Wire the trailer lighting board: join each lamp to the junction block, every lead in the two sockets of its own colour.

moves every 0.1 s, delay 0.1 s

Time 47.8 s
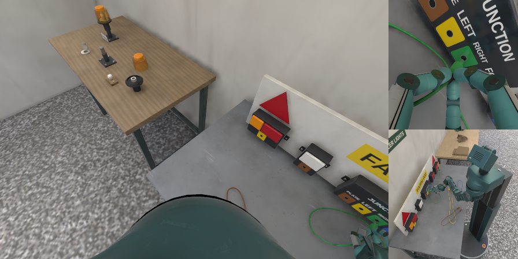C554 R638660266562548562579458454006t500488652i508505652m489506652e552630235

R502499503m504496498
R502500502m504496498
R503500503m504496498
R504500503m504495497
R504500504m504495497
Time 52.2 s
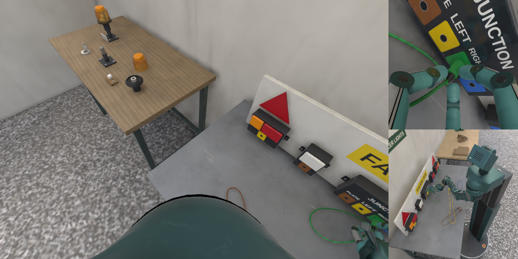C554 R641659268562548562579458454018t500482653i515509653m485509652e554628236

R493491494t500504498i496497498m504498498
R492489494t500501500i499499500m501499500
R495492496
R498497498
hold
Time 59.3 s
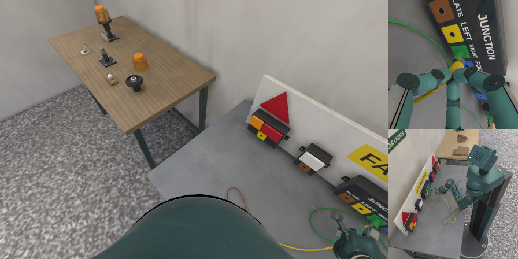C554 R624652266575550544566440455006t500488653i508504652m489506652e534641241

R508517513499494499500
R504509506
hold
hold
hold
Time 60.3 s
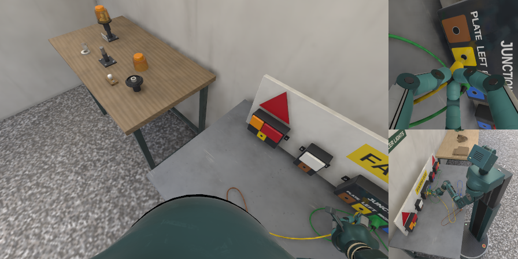C554 R629659275570550551570438464006t500488653i508504652m489506652e538639243

R503500502500500500500
R503499503
R503499503
R503500503
R503500503
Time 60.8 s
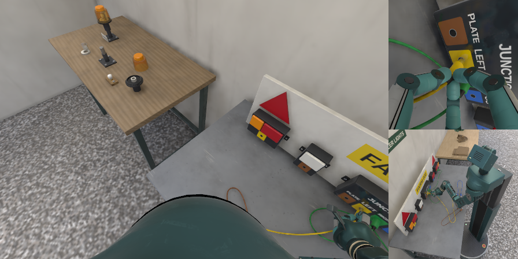C554 R631659276570549552570438464006t500488653i508504652m489506652e540639243

R503500503
R504500504
hold
hold
hold
R505500505
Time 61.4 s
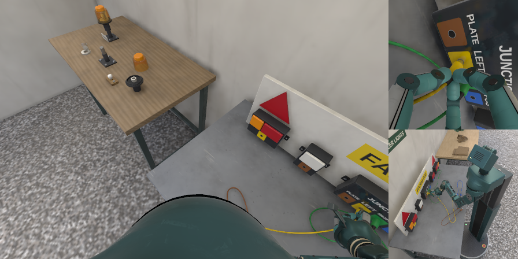C554 R632660277570550551570439464005t500488652i507504652m489507652e541638244

R508499507
R510499509
R509499509
R511498510
R513498512
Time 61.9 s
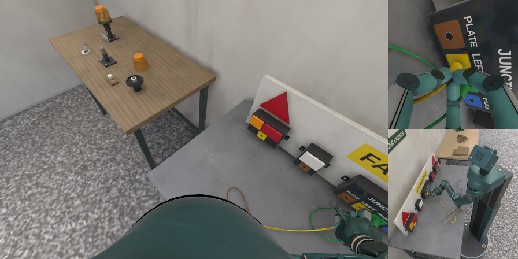C554 R634659279570551551571439464005t500488652i506504651m488507652e543637245

R515499514
R516499515
hold
hold
R511499509
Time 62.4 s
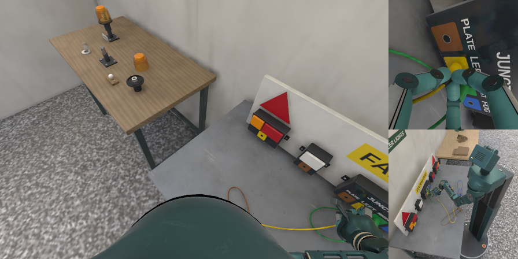C554 R636659281569552551571440464005t500487652i506503651m488507652e546636246

R508500506
R504500502
R499500499
R498501498
R497501497
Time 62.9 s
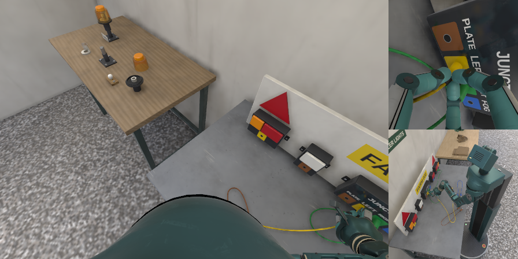C554 R634659279570550551570438464005t500488652i506503651m488507652e543637244

R497501497
Ri497499499
hold
hold
Rt500502499i500500499m502499499
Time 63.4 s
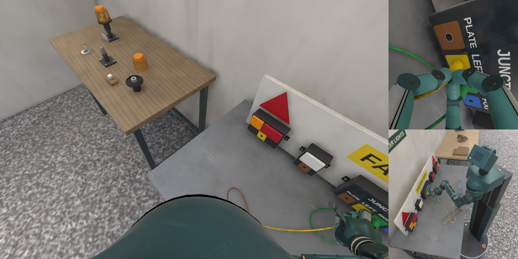C554 R633659278570549552570438464003t500489652i506503651m490506652e542638244

Rt500499500i504502501m499500500
Rt500495500i508505501m496502500
Rt500494500i509505501m496503500
Rt500494500m496502501
Rt500497500i503502501
R499499500
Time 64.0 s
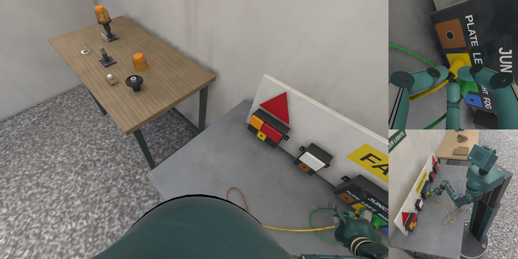C554 R633660278570550552570438464017t500482652i514508652m485508652e541638244

R499498500
R498497498
R496495496
R494492494t500501500i498499499m502499499
R492489493t500503499i495497498m505497498
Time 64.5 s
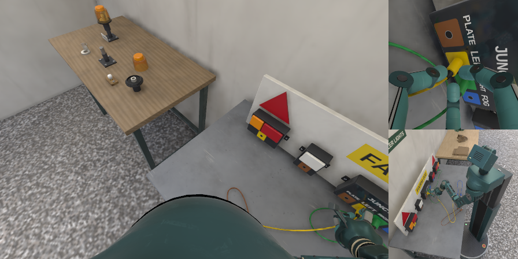C554 R632658277570549552570438464018t500482652i515509653m485509653e541638244

R493490495t500501500i499499499m501499499
R496495498t500502499i497498498m503498498
Rt500500501i502501501m498501501
Rt500501500i498499500m502499500
Rt500501500
R498498495500503499500t500500501i501501501m499501501
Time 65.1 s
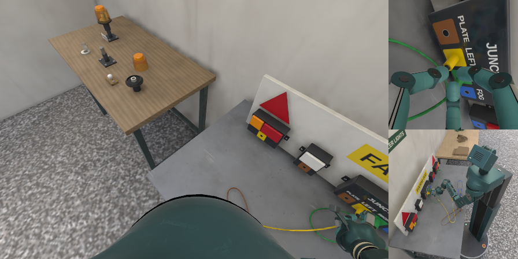C554 R629655275570550552570438464013t500484652i512507652m488507652e540639243

R495496487500507497500
R490497474500517497500t500499500
R486500458501529498500
R480504446503539499500
R474507439506545501500
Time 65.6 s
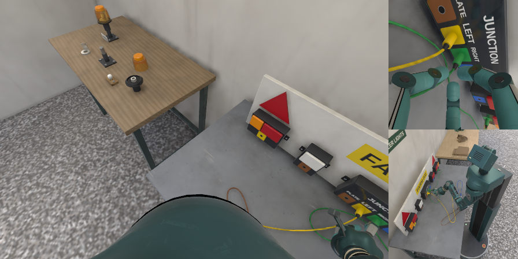C554 R626654264582547533558436449014t500484652i513508652m487508652e530643242

R468509438509547502500
R464510441511546501500
R463511448512542500500
R467511457511536500500
R476512467509528501500
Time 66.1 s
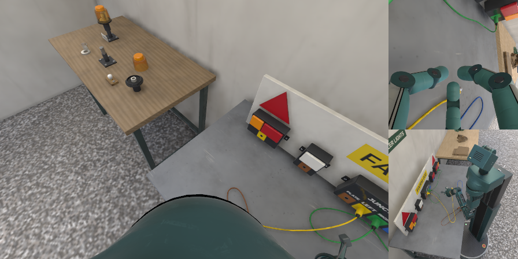C554 R610659231583549472501449414015t500484652i513508652m487508652e504649244

R486512478506518502500
R494510488504510502500
R499505495
hold
R500500500
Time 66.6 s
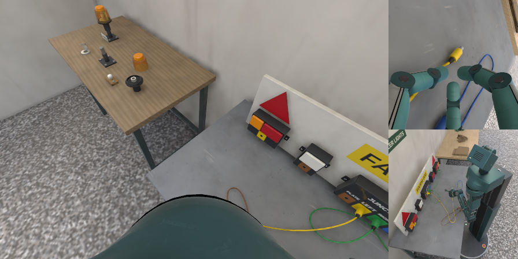C554 R603664220570555454476458412015t500484652i513508652m487508652e498649245

hold
R503501498
R509503495
R515506491
R518510489
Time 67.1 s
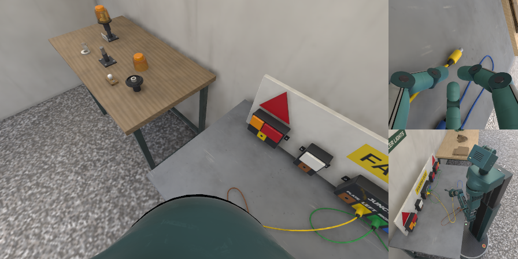C554 R606665218570555454476458412015t500484652i513508652m487508652e501649245

R517512489
R515512491
R511511493
R508508495
R505505496t500504500i496498500m504498500
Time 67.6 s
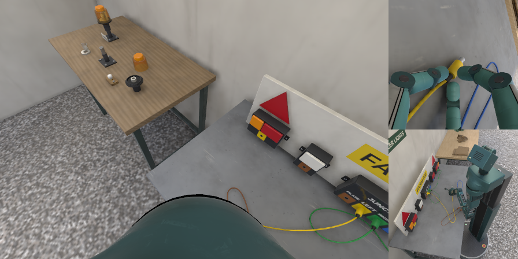C554 R613670214570555454476458412015t500484652i513508652m487508652e507649243

R503503498
R501502499t500504500i495497500m504497500
R501502499t500499500i495497500m500500499
R501503499i495497500
R501503500500500500500t500503499i496498498m505497498
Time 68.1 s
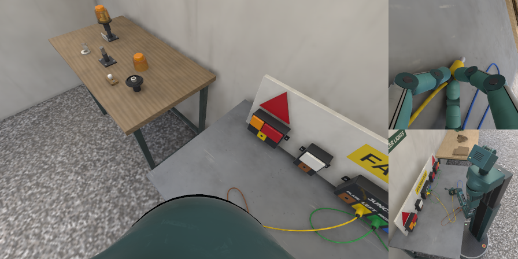C554 R614671213570554454476458412008t500487652i509505653m489507653e508649242

R500504500t500504499i497498497m506496498
hold
Ri496498497
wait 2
R500502500
R500501500
hold
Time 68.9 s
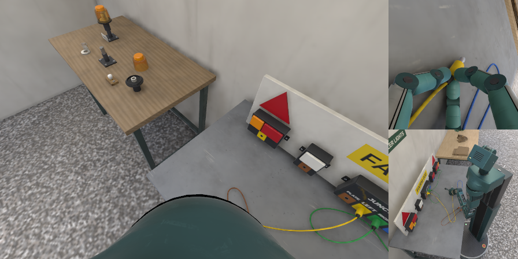C554 R614671213571554454476458413007t500487652i509505652m489506653e508649242

R500500500
R500499500
R500498500
R501497500m504497498
R501495500t500504498m504496498
R500492500i498498499m504496497
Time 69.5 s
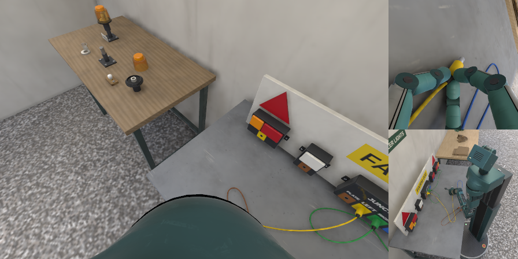C554 R614671213570555454476458412006t500487653i508505652m489506653e508649242

R499489500m505496497
R500485500m504496497
R500482500m504496498
R500483500m504496497
R500486500m504496497
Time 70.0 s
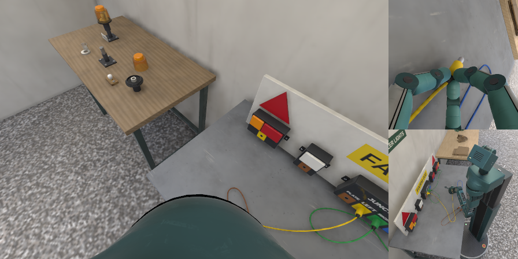C554 R614664213570555455476458412006t500487652i508505652m489506653e510648242

Ri498499499m504496497
R500497500m504496498
Rm504496498
Rm504496498
R500500501i499499499m504495497
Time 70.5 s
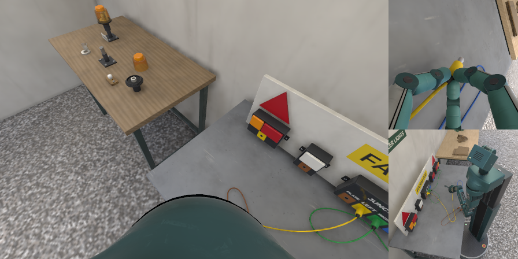C554 R614661213570555454476458412006t500487652i508505652m489506653e511648241

R497498507499499499500m504495497
R492495516499497498500i499499500m504495498
R485493529499494497500m504495498
R480493541499491497500m504495498
R475494549499489498500m504495497
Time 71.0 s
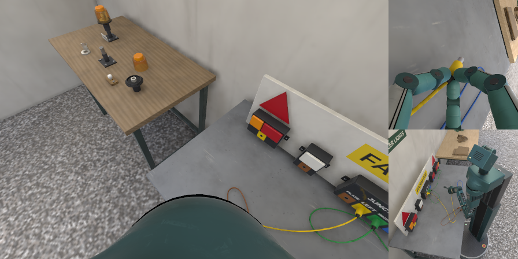C554 R610658222575552458480458412006t500487652i509505652m489506653e503649244

R473495553499487499500m504495497
R472497555500485499500m504495497
R472498555500484499500m504495497
R472499555500483500500m504495497
R473499555500482500500m504495497
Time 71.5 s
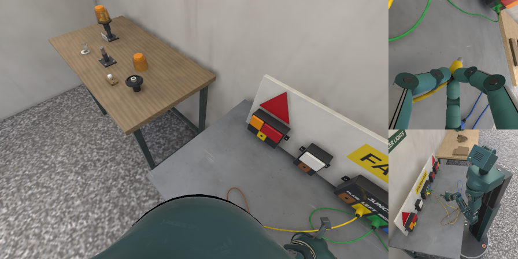C554 R597656247583550475499457410006t500487652i508505652m490506653e490649245

R474500555500481501500m504495498
R474500556500480501500m504496498
R474501556500480500500m504495497
R474501556500480500500m504495497
R475501556500480500500i499499499m504495497
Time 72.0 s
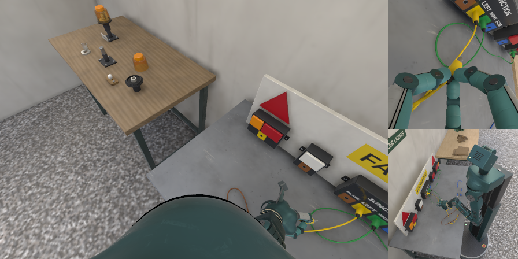C554 R583656277587550503529456415006t500487652i508505652m490506653e482647239

R476502556500480500500i499499499m504495497
R477503557500480500500i499499499m504495497
R478503558500480500500i499499499m504495497
R479502559501481500500i499499500m504496498
R480502559501483500500i499499500m504496498
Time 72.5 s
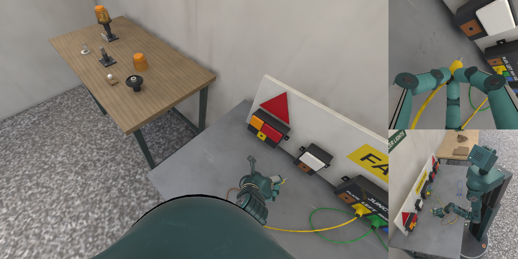C554 R570657307580550533556455430006t500487652i509505652m490506653e489648236

R482503559500484500500i499498500m504496498
R485504558500486500500i499498499m504495497
R489504552500489500500i499498499m504495497
R494504544499492501500i500499499m504495497
R498503532499494501500i500499499m504495497
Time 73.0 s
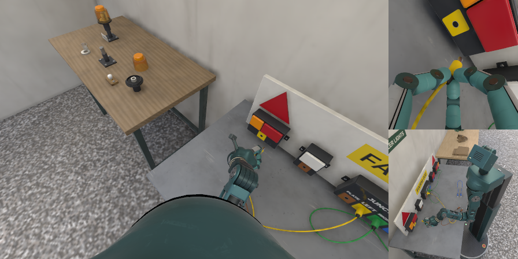C554 R561659338570549552572455447006t500487652i508505652m490506653e500649247

R500503522499496501500i499499499m504495497
R501502511i499498500m504496498
Ri499498500m504496498
Rm504496497
Ri499498499m504495497
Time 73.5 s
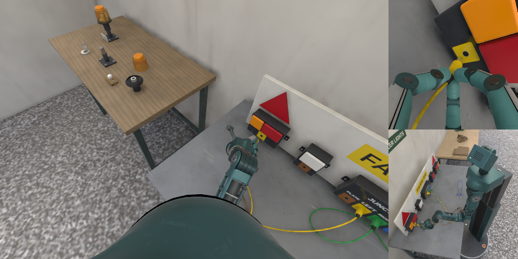C554 R560660348566551555575455452006t500487652i509505652m489506653e504648255

Ri499499499m504495497
R500500500501500499500i499499499m504495497
R500499500502501498500i500499499m504495497
R500499500502501497500i499499500m504495498
R500499500502500497500i499498500m504496498
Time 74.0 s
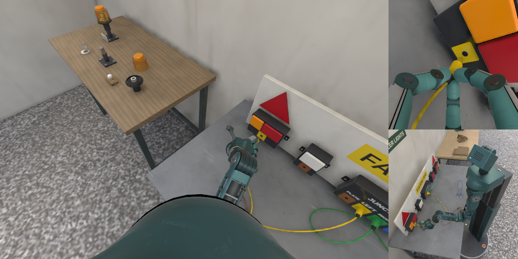C554 R560660348567549556574454450006t500487652i509505652m490506652e504649254

Ri499498500m504496498
Ri499498499m504495497
Ri500499499m504495497
Ri500499499m504495497
Ri499498499m504495497
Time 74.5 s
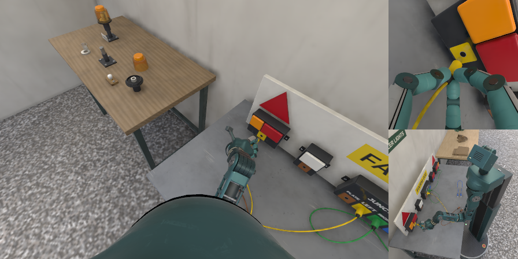C554 R560660348568546557573454450006t500487652i508505652m490506653e503649253

Ri499498499m504496497
R501499501i499498500m504496498
R503499503500501501500i499498500m504496498
R504499504i499498500m504495498
R503500503i499498499m504495497
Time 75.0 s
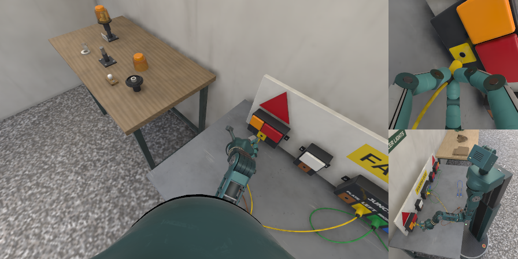C554 R561660348568547556573454450006t500487652i508505652m489506653e504649254

R503500503i500499499m504495497
R503499503i500499499m504495497
R503499502i500499499m504495497
R503500502i499498499m504496497
R503500503i499498500m504496498
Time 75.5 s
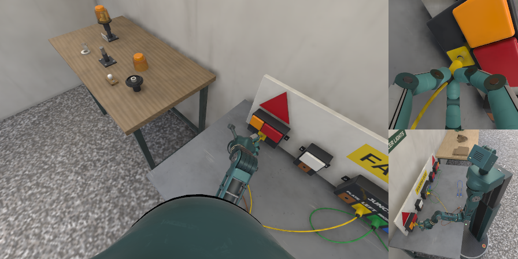C554 R562659350568547556573454449006t500487652i509505652m490506653e505648256

R503500504i499498500m504496498
R504500503i499498500m504495498
R504500503i500499499m504495497
R504500503i500499499m504495497
Ri500499500m504495498
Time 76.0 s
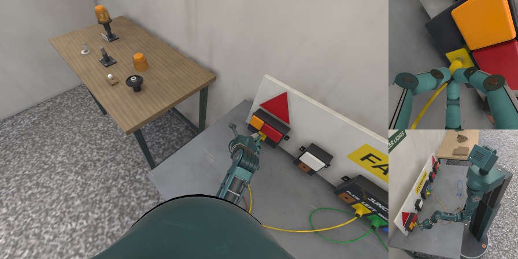C554 R564660351568547556573454450006t500487652i508505652m489506653e506648258

Ri500499500m504495498
Ri500499500m504495498
R504499503i500499500m504495498
R506499505i500499500m504495498
R508499507i500499500m504495498
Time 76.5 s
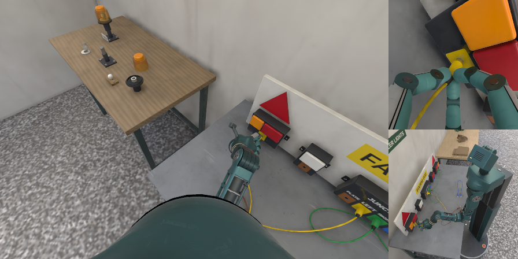C554 R564660352568547556573454450006t500487652i508505652m489506653e506648258

R509500507i499499499m504495497
R510498508i499499500m504495498
R512498510i500499500m504495498
R514499512t500503499i497498499
R516499513
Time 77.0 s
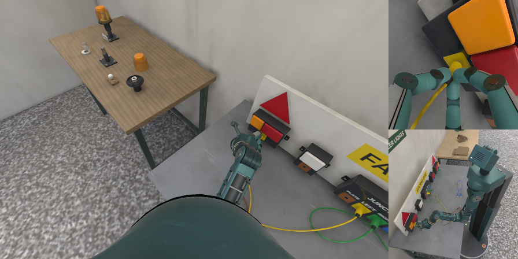C554 R566659354568548556574454450006t500488652i508505652m489506652e509648261

R515498513
hold
hold
R512498510
R509499507
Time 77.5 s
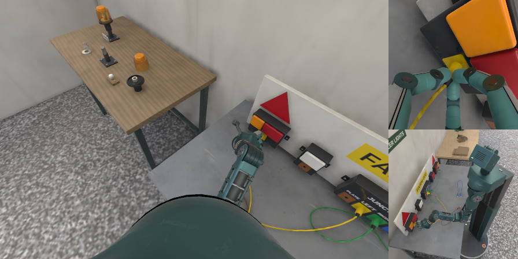C554 R568660355567549555574455450006t500488651i507504651m488507652e510647263

R504499503
R500500499
R498500498
R498500497
R498500497
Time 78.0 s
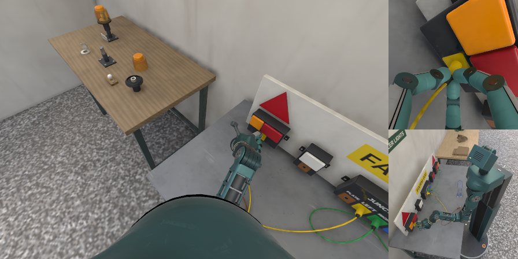C554 R565659353568547556573454450006t500487652i507504652m489506653e507648259

hold
R498501499
R499501500
Ri500499500m502499499
Rt500501500m501499500
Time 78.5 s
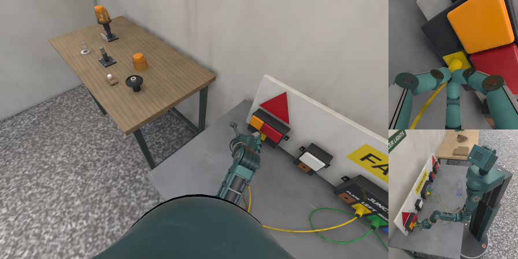C554 R565659352568547556573454449003t500488652i506504651m491505653e506648258

Rt500499500i501500500m499500500
Rt500498500i501501500m499501500
Rt500497500i502501500m498501500
R500500500t500497500i503502500m498501500
Rt500496500i504502500m496502499
Rt500499500
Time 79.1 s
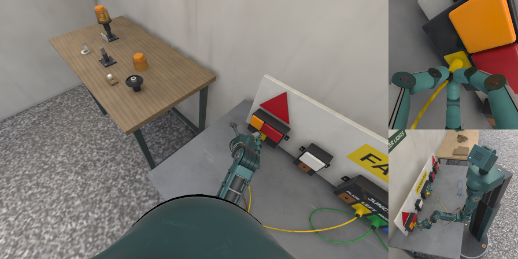C554 R564660352568547556573454449010t500484652i509505651m488507653e506648258

Ri505503501
Rt500500501
Rt500499500
R500499499i502501500
R499499498i501501500
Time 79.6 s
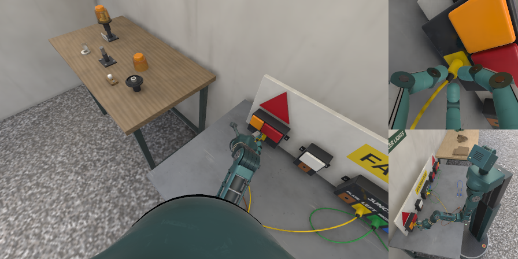C554 R565659352568547556573454449017t500483653i514508652m485509652e506648258

R497497497
R495494496t500502500i499500500m501499500
R493490494t500503499i496498499m503498499
R492489493t500501500i499500500m501499500
R495492495t500502499i497498499m503498499
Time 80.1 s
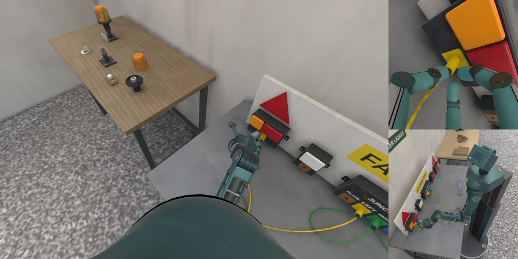C554 R562656350568547556573454449014t500484652i513507652m487508652e506648257

Rt500500501i501501501m499500501
hold
R500500501
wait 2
R498496492498502501500
R496493481497505502500
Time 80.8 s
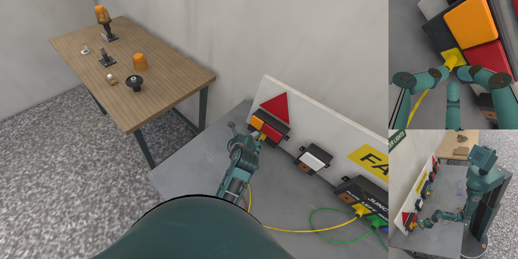C554 R561655349568547556573454449014t500484653i513508652m486508653e505648256

R495493466493511503500
R497495452490518504500
R499497441488525505500
R501500434488529505500
R501503430489533505500
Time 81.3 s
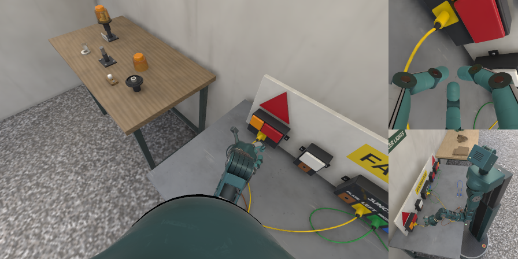C554 R560652329576557532562451439014t500484653i513508652m486508653e502649252

R501504430491536505500
R499504431492537504500
R497503434494537503500
R495503443496534502500
R495502454498529501500
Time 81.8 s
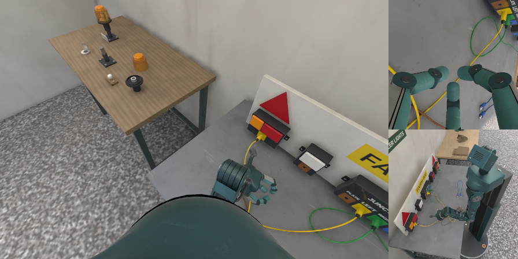C554 R560654292572564475522444420014t500484653i513508652m486508653e499649246

R496501467499521500500
R497500479499514500500
R498500489499507500500
hold
hold
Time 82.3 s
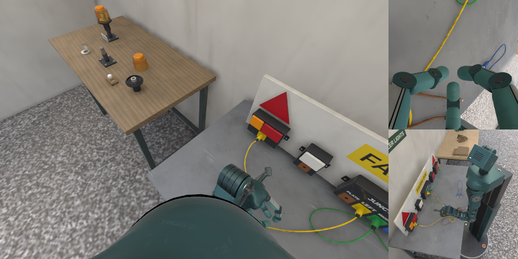C554 R558655275559565452495443418014t500484653i513508652m486508653e498649244

hold
B498500498
B493500490
B485500479
B476501467
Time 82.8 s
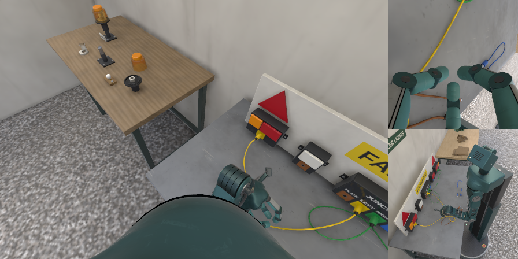C554 R558655275559564451495442418014t500484653i513508652m486508653e498649244

B468501457
B462502448
B456502440
R500500499500501500500 B450503432
B446504427
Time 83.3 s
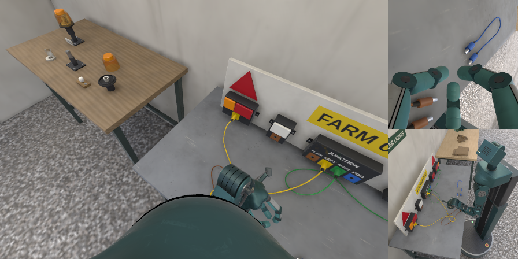C554 R557655275559564451495443418014t500484653i513508652m486508653e498649246

B442504422
B440504421
B439505419
B440505417
B441505421
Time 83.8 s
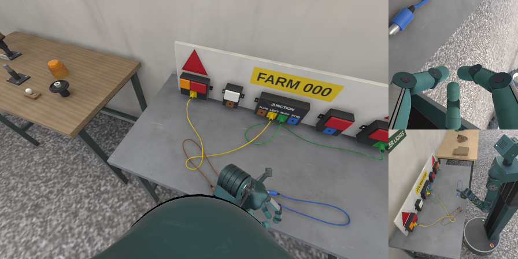C554 R558655275559564451494443418014t500484653i513508652m486508653e497649248

B443504426
B447504430
B452504435
B457503442
B463502453
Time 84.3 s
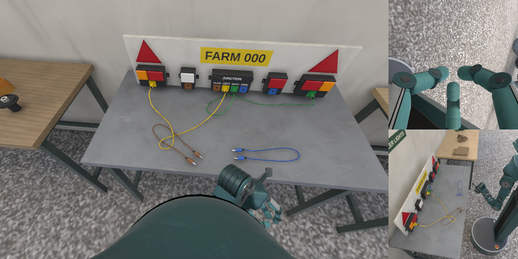C554 R558655275559564451494443418014t500484653i513508652m486508653e498649247

B470502463
B478501471
B487501482
R499500503 B495501492
hold
